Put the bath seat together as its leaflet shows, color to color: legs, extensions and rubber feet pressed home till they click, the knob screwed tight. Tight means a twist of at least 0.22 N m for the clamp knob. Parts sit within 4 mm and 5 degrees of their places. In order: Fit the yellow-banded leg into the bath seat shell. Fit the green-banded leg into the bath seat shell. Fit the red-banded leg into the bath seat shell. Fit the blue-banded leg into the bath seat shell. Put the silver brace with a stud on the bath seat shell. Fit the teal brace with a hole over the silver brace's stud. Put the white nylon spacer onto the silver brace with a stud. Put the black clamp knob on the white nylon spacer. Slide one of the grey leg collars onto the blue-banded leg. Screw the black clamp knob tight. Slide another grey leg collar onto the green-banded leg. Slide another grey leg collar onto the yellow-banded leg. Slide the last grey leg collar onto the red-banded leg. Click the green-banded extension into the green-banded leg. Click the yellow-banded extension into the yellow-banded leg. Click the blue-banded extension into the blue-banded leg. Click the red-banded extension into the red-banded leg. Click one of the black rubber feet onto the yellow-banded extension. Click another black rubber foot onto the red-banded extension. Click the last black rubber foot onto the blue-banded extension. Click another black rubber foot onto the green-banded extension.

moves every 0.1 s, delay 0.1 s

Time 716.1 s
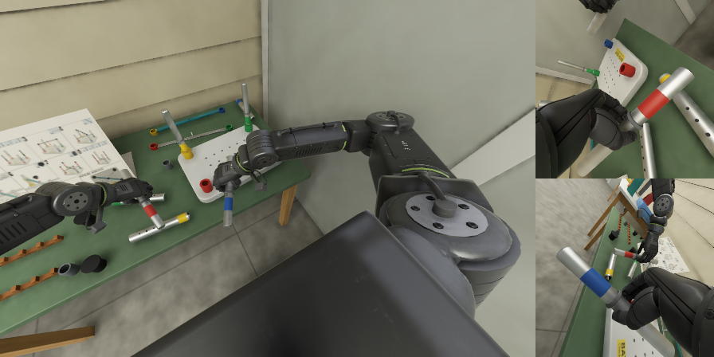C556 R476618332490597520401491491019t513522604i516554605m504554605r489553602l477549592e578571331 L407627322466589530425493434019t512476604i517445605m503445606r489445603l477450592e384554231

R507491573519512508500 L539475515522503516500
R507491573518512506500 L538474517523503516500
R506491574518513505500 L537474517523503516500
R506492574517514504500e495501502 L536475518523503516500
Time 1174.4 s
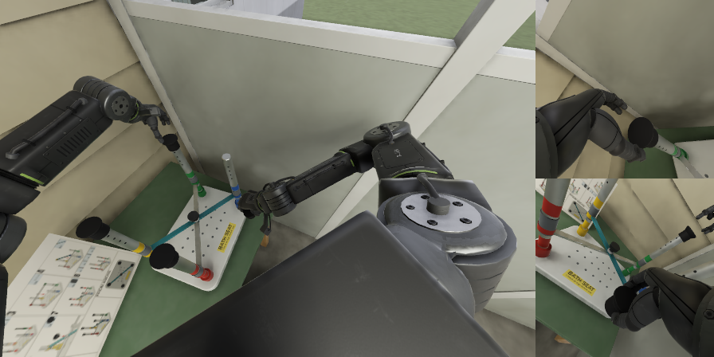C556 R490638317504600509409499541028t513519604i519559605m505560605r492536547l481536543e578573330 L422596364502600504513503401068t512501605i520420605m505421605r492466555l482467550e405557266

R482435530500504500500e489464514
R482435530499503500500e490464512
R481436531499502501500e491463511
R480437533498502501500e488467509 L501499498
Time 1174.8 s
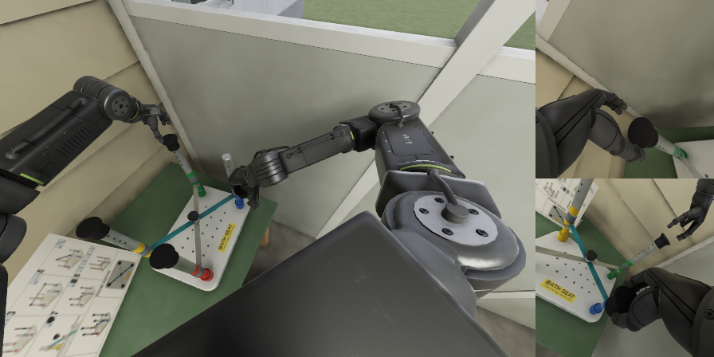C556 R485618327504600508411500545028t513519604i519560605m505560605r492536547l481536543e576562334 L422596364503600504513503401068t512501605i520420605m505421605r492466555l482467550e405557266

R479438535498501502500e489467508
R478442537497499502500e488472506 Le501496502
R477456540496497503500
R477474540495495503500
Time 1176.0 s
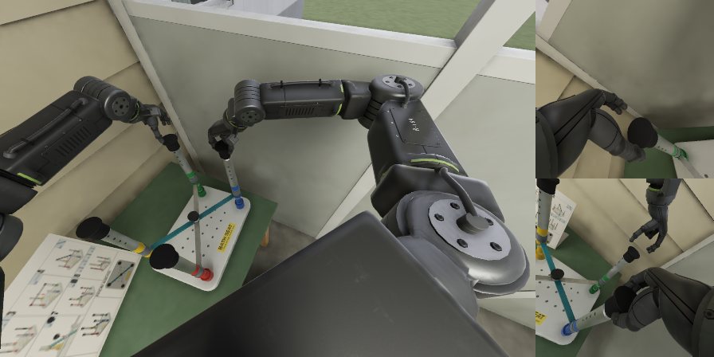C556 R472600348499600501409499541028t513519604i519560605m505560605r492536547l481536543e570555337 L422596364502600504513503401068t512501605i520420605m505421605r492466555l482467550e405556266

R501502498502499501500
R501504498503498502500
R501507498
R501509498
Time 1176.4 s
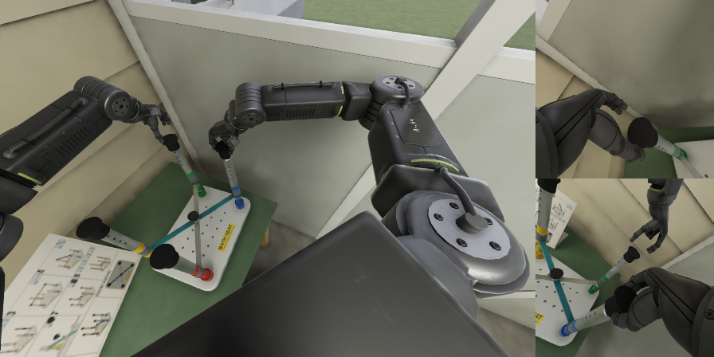C556 R473601348498600503408497539028t513519604i519560605m505560605r492536547l481536543e571555336 L422596364503600504513503401068t512501605i520420605m505421605r492466555l482467550e405556266

R500511498
R500511498
R500508499
hold
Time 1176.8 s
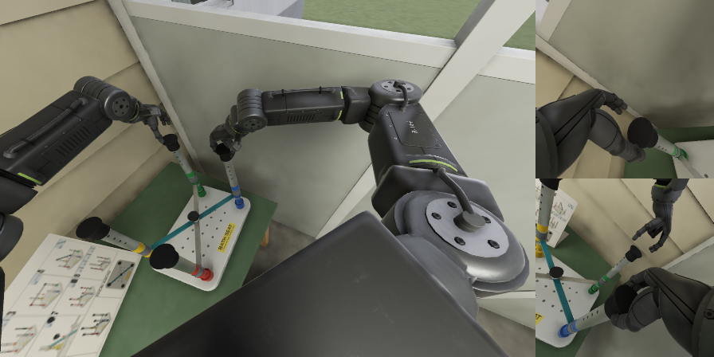C556 R473605348497600503408496539031t512517604i520561606m505561605r492536547l481535543e571557336 L422596364503600504513503401068t512501605i520420605m505421605r492466555l482467550e405556266

R500502499
hold
hold
hold
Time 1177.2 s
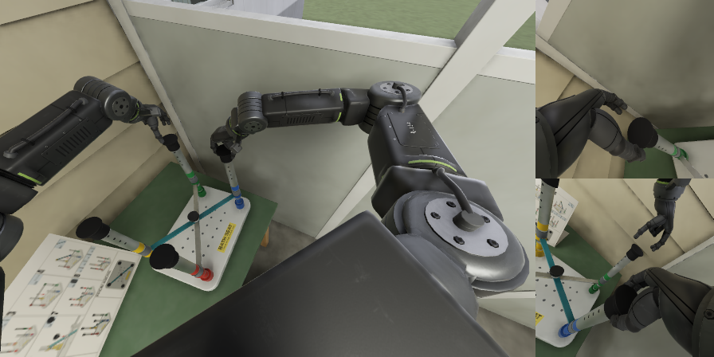C556 R473605348497600503408496539033t512516604i520562606m505562605r492536547l481536543e571557336 L422596364503600504513503401068t512501605i520420605m505421605r492466555l482467550e405556266

hold
R500505498t503527492i499485496m499487496
R500511498t505538485i498479493m499482493
R500514498t505540484m500481493
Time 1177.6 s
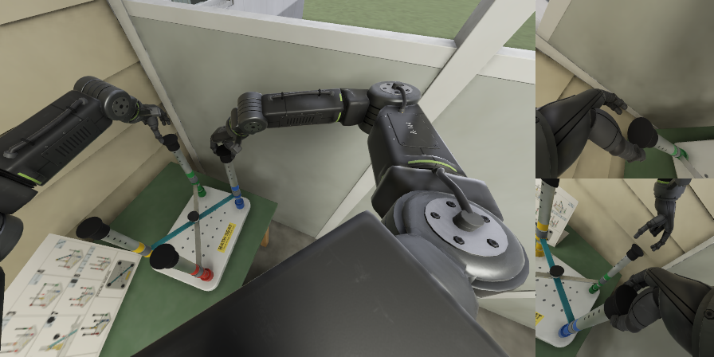C556 R473607348497600503408496539033t512516604i521562605m504562605r492536547l481535543e571558336 L422596364503600504513503401068t512501605i520420605m505421605r492466555l482467550e405556266

R500513499i497478494
R500512499
R500511499
R500514499
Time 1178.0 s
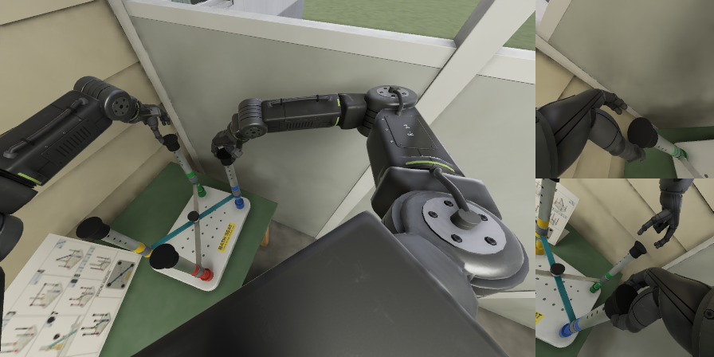C556 R472610348497600504408496539033t512517604i521562605m505562605r492536547l481536543e570560336 L422596364502600504513503401068t512501605i520420605m505421605r492466555l482467550e405556266

R500516499
R500516499i497478494m499480492
hold
hold
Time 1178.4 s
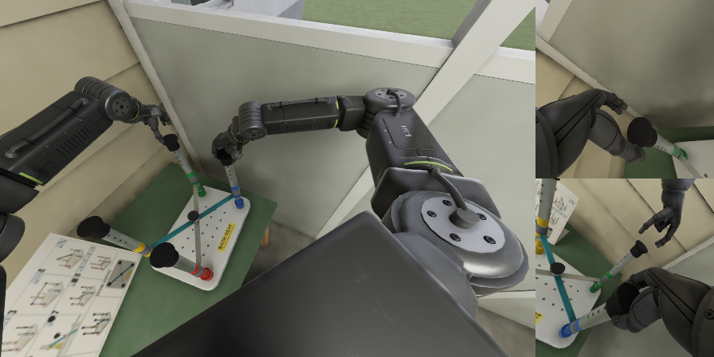C556 R472611349496600504408495539032t510517604i521562605m504561605r492536547l481535543e570561337 L422596364502600504513503401068t512501605i520420605m505421605r492466555l482467550e405556267

R501511499
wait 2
R500507499
R500503499
R500499499e499496501
R501496499e499494501
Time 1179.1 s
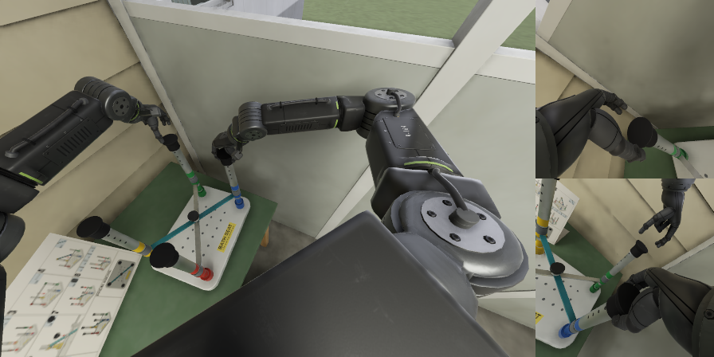C556 R472611348497600504408496539032t510517604i521562605m504561605r492536547l481536543e570560336 L422596364503600504513503401068t512501605i520420605m505421605r492466555l482467550e405556266

R501495499
hold
R500496498
hold
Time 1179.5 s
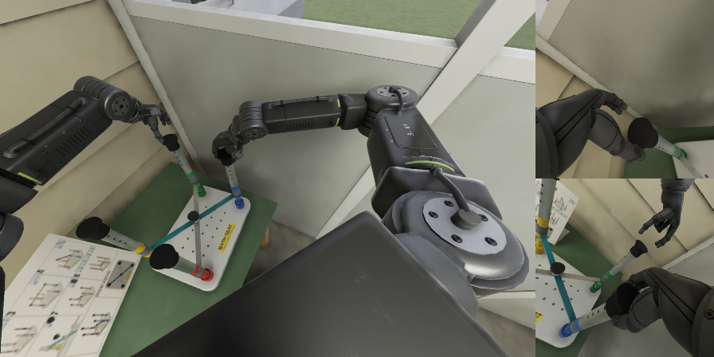C556 R473610348497600503408496539032t511517604i521562605m504561605r492536547l481536543e571559336 L422596364503600504513503401068t512501605i520420605m505421605r492466555l482467550e405556265

hold
Rt503521495i498489498m501490497
Rt501500500i500499500m500499500
Rt500499500i500501500m500501500
Rt500499500i500502500m499501500
Rt500499500i500502500m500502500
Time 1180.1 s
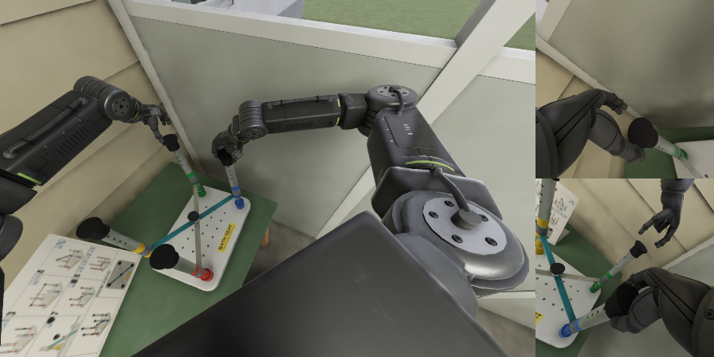C556 R473610348497600503408496539037t511514604i521564605m504563605r492536547l481536543e571559336 L422596364502600504513503401068t512501605i520420605m505421605r492466555l482467550e405556265

Rt500499500i500502500m500502500
Rt501492500i499508500m500508500r500499503l501498502
Rt501486500i499513500m501513500l500499502
Rt501486500i499513500m501514500r500498506l500499503
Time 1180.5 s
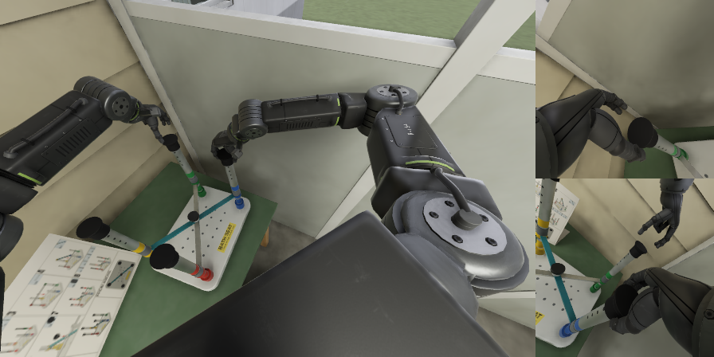C556 R473610348497600503408496539052t511507605i521572606m504571606r492535549l482534544e570559336 L422596364503600504513503401068t512501605i520420605m505421605r492466555l482467550e405556266

Rt501492500m501509500l500499502
Rr500500503l501498503
Rr500500502l501499503
R500495499r500500502l501499502
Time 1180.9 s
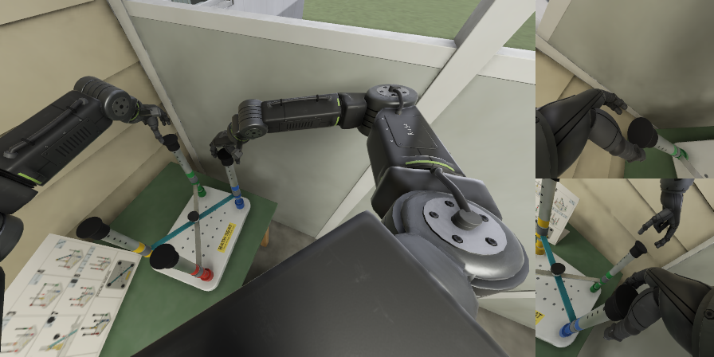C556 R473610348497600503408496539069t512499605i520580606m505580606r492534553l482532548e570559336 L422596364503600504513503401068t512501605i520420605m505421605r492466555l482467550e405556266

R500486499
R500475499l500500501
R500466498
R500460498
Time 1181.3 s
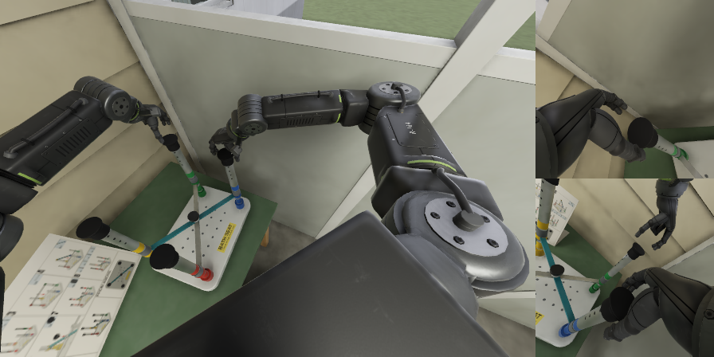C556 R473603348497600503408496539069t512499605i520580606m505580606r492534555l482532549e571557336 L422596364503600504513503401068t512501605i520420605m505421605r492466555l482467550e405556266

R500455498l500500501
R500455499
R500458499
R500468498
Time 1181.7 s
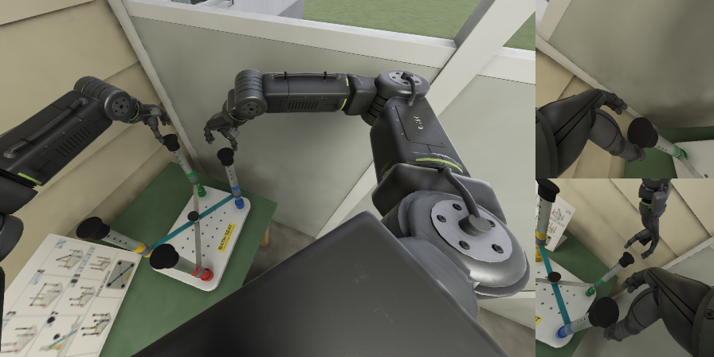C556 R473591348497600503408496539069t512499605i520580606m505580606r492534555l482532550e571551337 L422596364503600504513503401068t512501605i520420605m505421605r492466555l482467550e405556266

R500480498
Re499493501
hold
hold
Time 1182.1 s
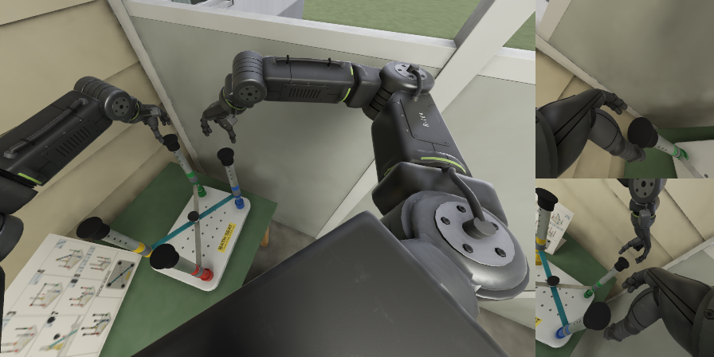C556 R473586348497600503408496539069t512499605i520580606m505580606r492534555l482532550e571549337 L422596364503600504513503401068t512501605i520420605m505421605r492466555l482467550e405556266

hold
hold
B499502500
B496509500
B491520500
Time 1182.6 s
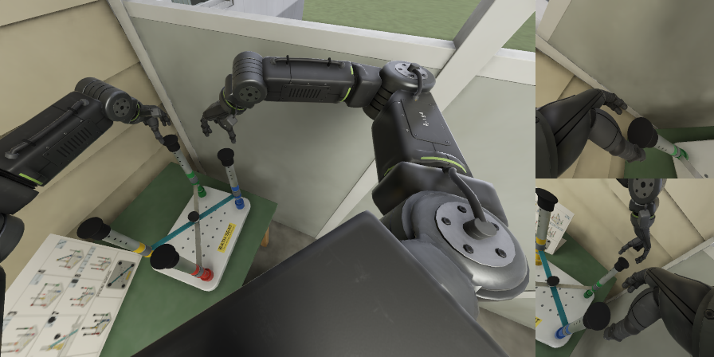C556 R473587348497600503408496539069t512499605i520580606m505580606r492534555l482532550e570549336 L422596364502600503513503401068t512501605i520420605m505421605r492466555l482467550e404556264

L498498495500500500500 B486531500
B481540501
L496498494 B477549501
B474555501
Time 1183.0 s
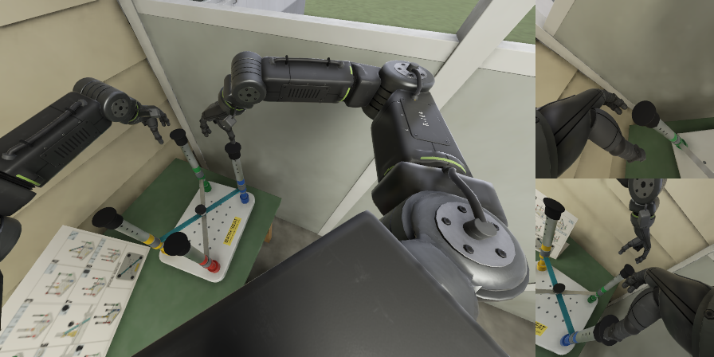C556 R472587347497600503408496539069t512499605i520580606m505580606r492534555l482532550e568549333 L422596363502600503513503401068t512501605i520420605m505421605r492466555l482467550e402556262

B473560501
B471562501
B471563500
B471562501
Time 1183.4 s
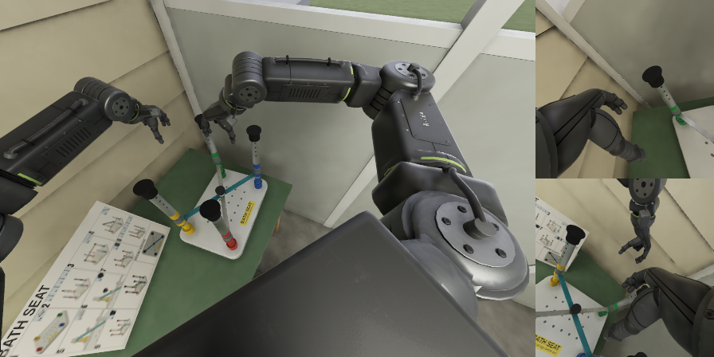C556 R473587348497600503408496539069t512499605i520580606m505580606r492534555l482532550e571549337 L422596364502600503513503401068t512501605i520420605m505421605r492466555l482467550e405556266

B473559501
B475554501
B478547500
B482539501
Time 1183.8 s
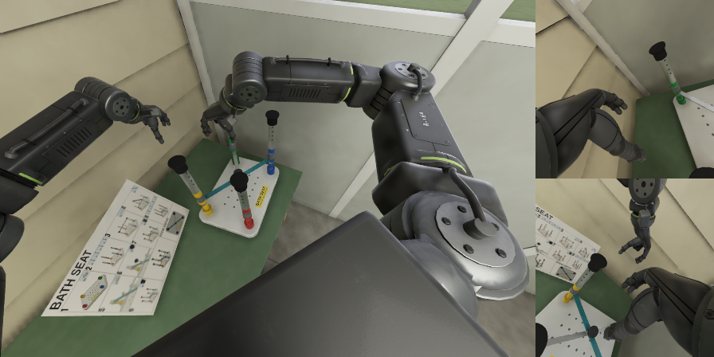C556 R473586348498600503408496539069t512499605i520580606m505580606r492534555l482532550e570549336 L422596364503600503513503401068t512501605i520420605m505421605r492466555l482467550e404556265

B487529501
B492519500
B496508500
hold
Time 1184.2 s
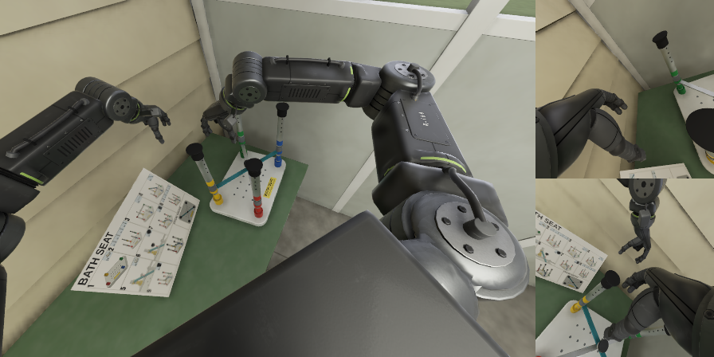C555 R473586349498600503408497539069t512499605i520580606m505580606r492534555l482532550e571549338 L422596364503600503513503401068t512501605i520420605m505421605r492466555l482467550e406556267

hold
hold
hold
hold
